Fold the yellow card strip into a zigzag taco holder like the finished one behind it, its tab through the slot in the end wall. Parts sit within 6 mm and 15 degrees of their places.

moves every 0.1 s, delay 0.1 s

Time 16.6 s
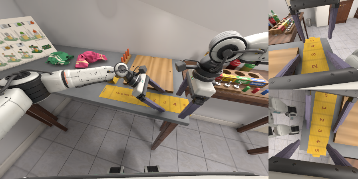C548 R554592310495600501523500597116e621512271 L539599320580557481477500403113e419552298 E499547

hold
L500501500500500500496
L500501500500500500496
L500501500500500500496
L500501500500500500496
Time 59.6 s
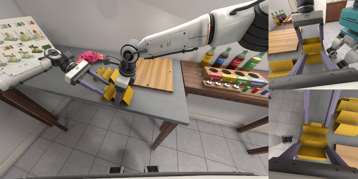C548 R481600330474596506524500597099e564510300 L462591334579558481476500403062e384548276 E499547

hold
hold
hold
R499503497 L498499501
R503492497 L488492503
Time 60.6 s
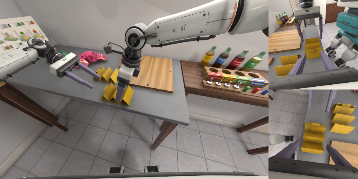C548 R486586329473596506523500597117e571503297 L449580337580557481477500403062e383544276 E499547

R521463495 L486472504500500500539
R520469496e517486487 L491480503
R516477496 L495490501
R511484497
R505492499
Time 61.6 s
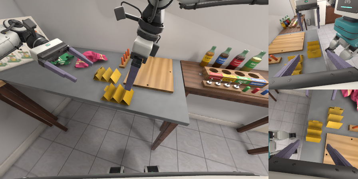C548 R498565326473596506523500597117e584495289 L442567339580557481477500403117e384538278 E499547

hold
hold
hold
hold
hold
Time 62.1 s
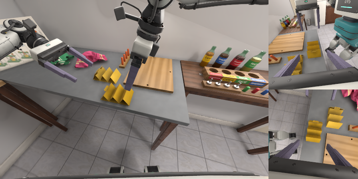C548 R498566326473596506523500597117e583495289 L442567339580557481477500403117e384539277 E499547

done
